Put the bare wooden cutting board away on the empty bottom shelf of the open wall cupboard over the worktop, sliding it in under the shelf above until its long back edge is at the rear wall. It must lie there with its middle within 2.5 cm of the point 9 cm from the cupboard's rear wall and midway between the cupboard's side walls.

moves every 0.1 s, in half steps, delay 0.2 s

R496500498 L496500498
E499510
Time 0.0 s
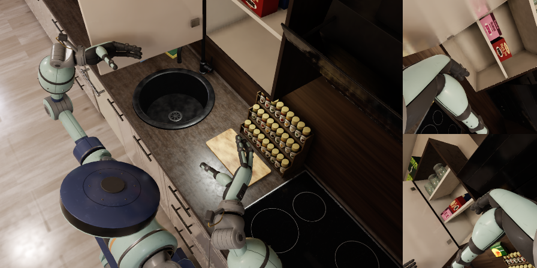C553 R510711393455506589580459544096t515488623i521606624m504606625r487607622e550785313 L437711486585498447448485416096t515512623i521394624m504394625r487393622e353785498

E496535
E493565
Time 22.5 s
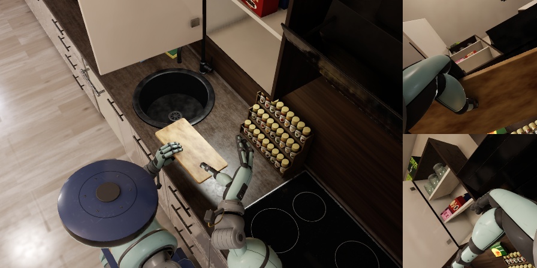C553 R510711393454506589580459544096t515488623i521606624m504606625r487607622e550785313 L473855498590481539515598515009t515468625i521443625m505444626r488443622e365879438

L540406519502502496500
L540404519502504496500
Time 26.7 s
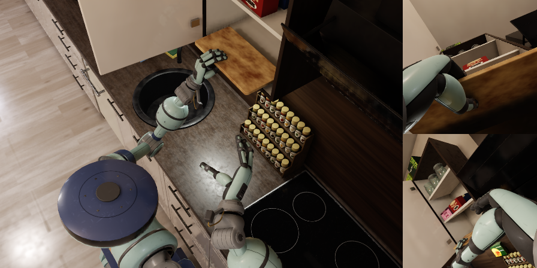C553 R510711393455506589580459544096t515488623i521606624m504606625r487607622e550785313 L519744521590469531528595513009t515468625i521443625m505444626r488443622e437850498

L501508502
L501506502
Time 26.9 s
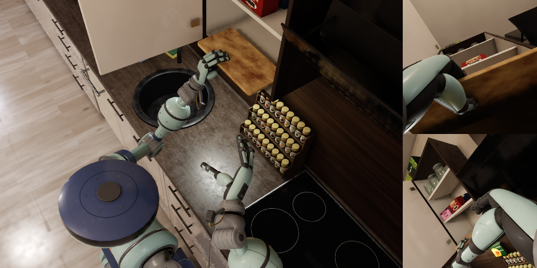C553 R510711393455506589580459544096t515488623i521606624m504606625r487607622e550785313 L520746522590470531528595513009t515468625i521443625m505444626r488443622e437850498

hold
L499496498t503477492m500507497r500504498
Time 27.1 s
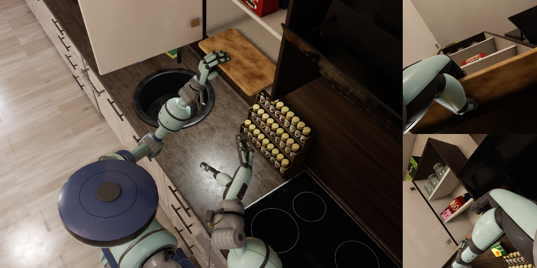C553 R510711393454506589580459544096t515488623i521606624m504606625r487607622e550785313 L521747523590469531528595513009t515468625i521443625m505444626r488443622e437851497

hold
hold
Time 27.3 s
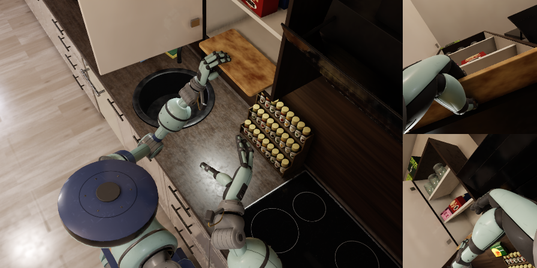C553 R510711393455506589580459544096t515488623i521606624m504606625r487607622e550785313 L521748523590470531528595513009t515468625i521443625m505444626r488443622e436851497

hold
hold
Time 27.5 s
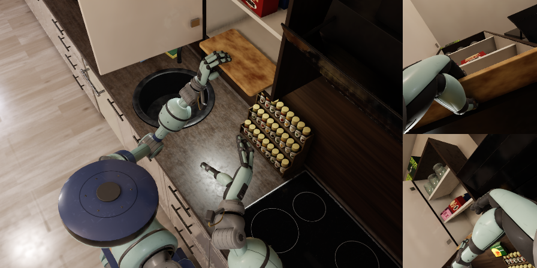C553 R510711393454506589580459544096t515488623i521606624m504606625r487607622e550785313 L521748523590470531528595513009t515468625i521443625m504443626r487443622e437851497

hold
L495496496
hold
L495496496
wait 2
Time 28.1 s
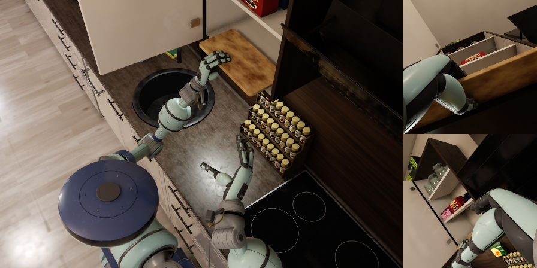C553 R510711393454506589580459544096t515488623i521606624m504606625r487607622e550785313 L521748523590470531528595513009t515468625i521443625m504444626r487443622e436851497

Lt507513501i499496500m500496500r501496499
Lt508516501
Lt508518501i498496500m501496500r502496499
L498500497498500501500t507516500i499496500m501496500r501494501
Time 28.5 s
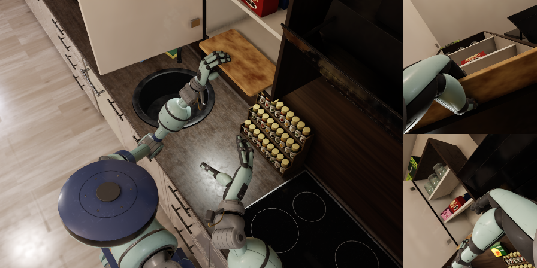C553 R510711393454506589580459544096t515488623i521606624m504606625r487607622e550785313 L521748523590469531528595513014t518472625i520443625m504443626r488442621e437851497

Lt506514499i500496500m500496500r500493501
Lt506507499i501496500m500496500r499493501
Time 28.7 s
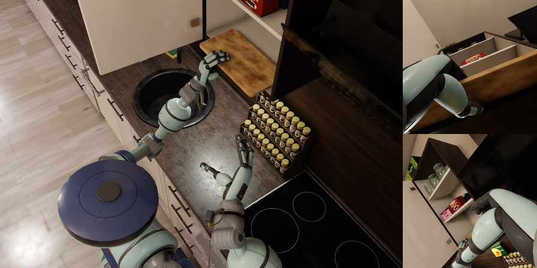C553 R510711393454506589580459544096t515488623i521606624m504606625r487607622e550785313 L521747523590469531528595513026t522481626i519440625m504440626r489439621e437851497

Lt506500499i501495500m499496499r499494500
Lt506496499i501495500m500496499r499494500
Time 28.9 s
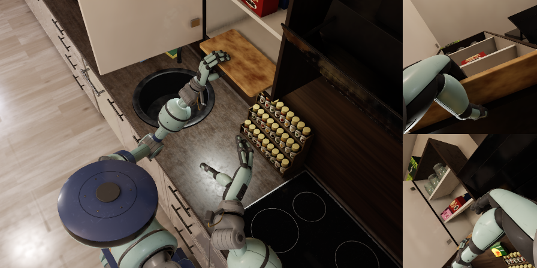C553 R510711393454506589580459544096t515488623i521606624m504606625r487607622e550785313 L521747523590470531528595513037t526490625i519438625m505438626r489435621e437851497

Lt506496499i501494500m500496499r500493500
Lt505498499i501493501m500494500r500493500
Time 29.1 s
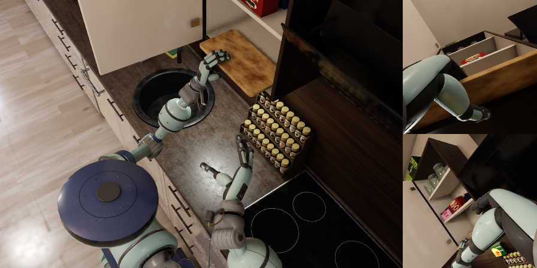C553 R510711393454506589580459544096t515488623i521606624m504606625r487607622e550785313 L521748523590470531528595513042t531492625i520434625m504435625r488430622e437851497

Lt505499499i500493501m500494500r500493500
Lt505500499i500493500m500494500r499493500
